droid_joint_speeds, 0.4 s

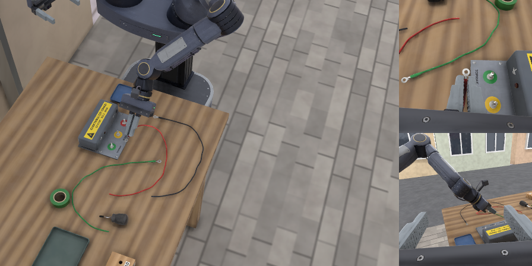R joints 28 21 -2 113 64 84 38, 414 -177 299, 23 97 -7, 97 -23 1, 110. L joints 22 57 33 100 49 -40 98, 635 169 73, 72 1 -70, -1 -100 -2, 5. Torso joints 530. Camera 1550 689 1571, -55 -16 -82, -38 92 7

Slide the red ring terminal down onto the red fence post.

[0.00, 0.00, 0.00, 0.00, 0.00, 0.00, 0.00, 0.00, 0.04, -0.20, -0.19, 0.02, 0.17, 0.75, -0.63, 1.00, 0.000]
